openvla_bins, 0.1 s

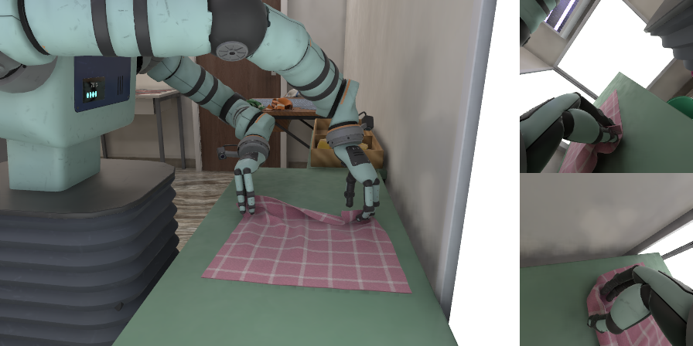R 176 63 711, -5 89 44, 35 43 -83, 33, tips 12 17 105, 18 63 106, 3 62 105. L -26 65 734, 4 99 -13, 11 12 99, 0, tips 10 -34 106, 18 -42 106, 2 -40 106. Base. Camera 297, -1 -96 -29

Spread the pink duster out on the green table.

128 128 128 128 128 128 106 128 128 128 128 128 128 128 128 128 128 128 128 128 128 128 0 128 128 128 128 128 128 128 128 128 128 128 128
